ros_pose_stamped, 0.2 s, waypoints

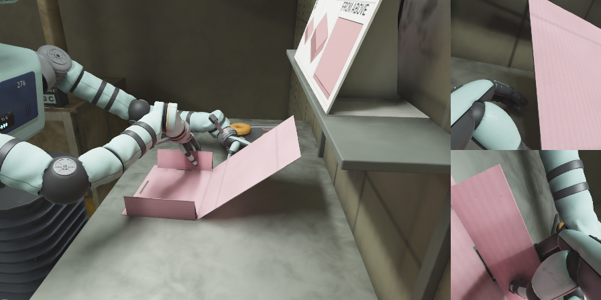R 549 119 876, 38 0 -93, 0 100 0, 6, tips 12 28 104, 19 46 105, 2 46 105. L 690 104 876, 0 -91 -42, -100 0 -1, 67, tips 8 0 104, 18 -80 105, 3 -80 105. Base. Camera 718 -738 1327, -8 90 -43, 100 9 0
right_pose: {position: {x: 0.5488, y: 0.1187, z: 0.8762}, orientation: {x: 0.001, y: 0.981, z: -0.002, w: 0.192}}
right_gripper: {position: 0.0060}
right_thumb: {thumb_x: 0.0120, thumb_y: 0.0276, thumb_z: 0.1038}
right_index: {index_x: 0.0185, index_y: 0.0462, index_z: 0.1049}
right_middle: {middle_x: 0.0019, middle_y: 0.0463, middle_z: 0.1046}
left_pose: {position: {x: 0.6897, y: 0.1040, z: 0.8761}, orientation: {x: 0.595, y: -0.597, z: 0.382, w: 0.379}}
left_gripper: {position: 0.0670}
left_thumb: {thumb_x: 0.0080, thumb_y: 0.0000, thumb_z: 0.1038}
left_index: {index_x: 0.0178, index_y: -0.0795, index_z: 0.1054}
left_middle: {middle_x: 0.0031, middle_y: -0.0796, middle_z: 0.1054}
base: {forward: 0.0000, left: 0.0000, turn_left: 0.000}

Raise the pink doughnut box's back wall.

right_pose: {position: {x: 0.5485, y: 0.1187, z: 0.8716}, orientation: {x: 0.000, y: 0.982, z: -0.002, w: 0.190}}
right_gripper: {position: 0.0000}
right_thumb: {thumb_x: 0.0165, thumb_y: 0.0580, thumb_z: 0.0890}
right_index: {index_x: 0.0161, index_y: 0.0273, index_z: 0.0948}
right_middle: {middle_x: 0.0038, middle_y: 0.0353, middle_z: 0.0989}
left_pose: {position: {x: 0.6813, y: 0.1040, z: 0.8854}, orientation: {x: 0.597, y: -0.596, z: 0.380, w: 0.380}}
left_gripper: {position: 0.0690}
left_thumb: {thumb_x: 0.0166, thumb_y: 0.0020, thumb_z: 0.1044}
left_index: {index_x: 0.0179, index_y: -0.0787, index_z: 0.1046}
left_middle: {middle_x: 0.0029, middle_y: -0.0788, middle_z: 0.1051}
base: {forward: 0.0000, left: 0.0001, turn_left: 0.000}
